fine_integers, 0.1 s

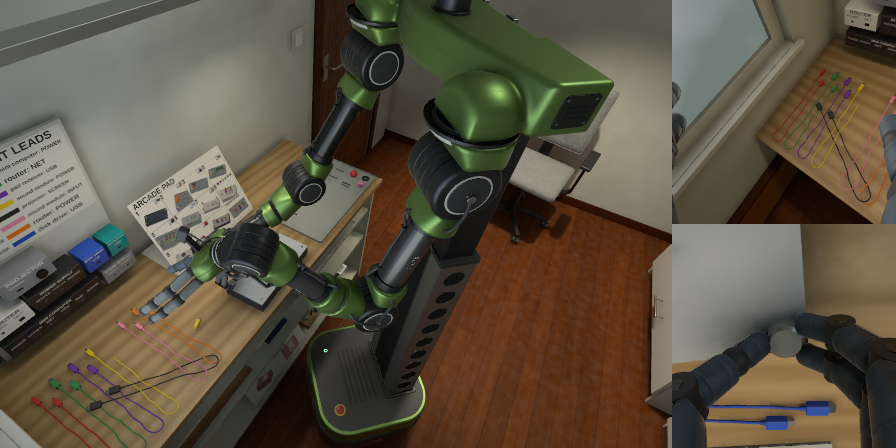R 501 -170 62, 1 0 -100, 68 73 1, 15, tips 0 -17 145, 12 16 145, -12 15 145. L 597 166 522, 85 5 -53, -16 -93 -34, 126, tips 0 75 145, 12 -75 147, -12 -74 146. Base. Camera 421 667 1184, -22 -66 -72, -97 24 7
50067,-17013,6172,11473,29100,56,1527,0,-1715,14463,1152,1550,14547,-1151,1493,14544,59687,16563,52211,-25221,4503,-13906,12610,0,7513,14530,1152,-7450,14661,-1151,-7433,14612,0,0,0

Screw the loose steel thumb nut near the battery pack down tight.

50062,-16854,6270,20506,23784,9,43,0,-216,13942,1151,639,14266,-1151,682,14243,59713,16569,52206,-25221,4510,-13896,12610,0,7453,14517,1151,-7444,14667,-1152,-7427,14617,9,10,1
